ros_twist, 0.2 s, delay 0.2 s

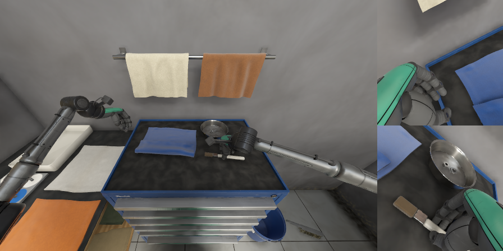R 475 -159 123, 0 0 -100, 100 -5 0, 10, tips 16 33 124, 21 58 126, 4 57 125, -13 55 122, -27 54 109. L 579 298 201, -1 -31 -95, -100 6 -1, 20, tips 15 -29 124, 21 -65 125, 4 -65 125, -13 -65 122, -27 -67 109. Base. Head 0 36. Camera 100 0 581, 79 0 -61, 0 -100 0

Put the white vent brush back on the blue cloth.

right_twist: {linear: {x: 0.000, y: 0.000, z: 0.024}, angular: {x: 0.00, y: 0.00, z: 0.00}}
right_gripper: {position: 0.000}
right_thumb: {thumb_x: 0.000, thumb_y: 0.000, thumb_z: 0.000}
right_index: {index_x: 0.000, index_y: 0.000, index_z: 0.000}
right_middle: {middle_x: 0.000, middle_y: 0.000, middle_z: 0.000}
right_ring: {ring_x: 0.000, ring_y: 0.000, ring_z: 0.000}
right_little: {little_x: 0.000, little_y: 0.000, little_z: 0.000}
left_twist: {linear: {x: 0.000, y: 0.000, z: 0.000}, angular: {x: 0.00, y: 0.00, z: 0.00}}
left_gripper: {position: 0.020}
left_thumb: {thumb_x: 0.000, thumb_y: 0.000, thumb_z: 0.000}
left_index: {index_x: 0.000, index_y: 0.000, index_z: 0.000}
left_middle: {middle_x: 0.000, middle_y: 0.000, middle_z: 0.000}
left_ring: {ring_x: 0.000, ring_y: 0.000, ring_z: 0.000}
left_little: {little_x: 0.000, little_y: 0.000, little_z: 0.000}
cmd_vel: {linear: {x: 0.000, y: 0.000}, angular: {z: 0.00}}
head: {pan: 0.00, tilt: 0.00}
